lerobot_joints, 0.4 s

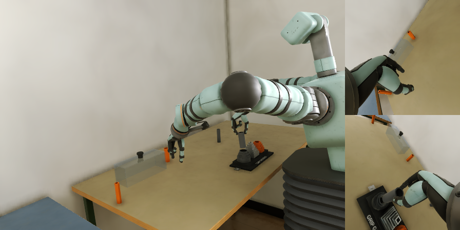R joints 89 41 -66 127 92 -107 118, 411 11 155, -14 3 -99, 93 34 -12, 13, tips 13 21 104, 13 56 105, 6 37 53. L joints 83 109 -84 121 94 -40 34, 477 383 147, 0 0 -100, -97 26 0, 26, tips 12 -13 104, 13 -66 106, 5 -37 62. Torso joints 177. Base. Camera -160 1089 507, 66 -73 -20, -75 -66 -8
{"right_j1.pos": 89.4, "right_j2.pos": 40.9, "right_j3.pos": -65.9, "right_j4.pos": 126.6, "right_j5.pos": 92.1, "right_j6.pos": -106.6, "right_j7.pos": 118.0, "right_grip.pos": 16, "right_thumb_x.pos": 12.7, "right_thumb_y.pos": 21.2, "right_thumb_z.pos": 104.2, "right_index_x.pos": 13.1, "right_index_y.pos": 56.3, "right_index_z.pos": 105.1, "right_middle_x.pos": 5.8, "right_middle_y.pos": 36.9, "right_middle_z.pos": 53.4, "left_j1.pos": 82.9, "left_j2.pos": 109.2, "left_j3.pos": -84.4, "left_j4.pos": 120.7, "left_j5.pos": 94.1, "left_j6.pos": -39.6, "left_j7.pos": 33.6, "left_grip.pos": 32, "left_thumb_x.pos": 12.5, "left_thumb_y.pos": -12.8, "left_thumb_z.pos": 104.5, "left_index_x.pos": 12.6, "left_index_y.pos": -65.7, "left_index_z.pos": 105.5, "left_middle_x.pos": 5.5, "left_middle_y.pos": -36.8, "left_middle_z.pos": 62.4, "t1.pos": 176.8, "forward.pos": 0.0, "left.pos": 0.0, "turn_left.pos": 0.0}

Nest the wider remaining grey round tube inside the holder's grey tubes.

{"right_j1.pos": 87.8, "right_j2.pos": 40.9, "right_j3.pos": -66.1, "right_j4.pos": 126.8, "right_j5.pos": 90.3, "right_j6.pos": -105.7, "right_j7.pos": 117.6, "right_grip.pos": 0, "right_thumb_x.pos": 13.0, "right_thumb_y.pos": 30.5, "right_thumb_z.pos": 102.3, "right_index_x.pos": 14.1, "right_index_y.pos": 48.0, "right_index_z.pos": 103.0, "right_middle_x.pos": 5.8, "right_middle_y.pos": 36.9, "right_middle_z.pos": 54.0, "left_j1.pos": 82.9, "left_j2.pos": 109.2, "left_j3.pos": -84.4, "left_j4.pos": 120.7, "left_j5.pos": 94.1, "left_j6.pos": -39.6, "left_j7.pos": 33.6, "left_grip.pos": 32, "left_thumb_x.pos": 12.5, "left_thumb_y.pos": -12.4, "left_thumb_z.pos": 104.5, "left_index_x.pos": 12.6, "left_index_y.pos": -65.8, "left_index_z.pos": 105.5, "left_middle_x.pos": 5.5, "left_middle_y.pos": -36.8, "left_middle_z.pos": 62.6, "t1.pos": 176.8, "forward.pos": 0.2, "left.pos": 0.2, "turn_left.pos": 0.0}
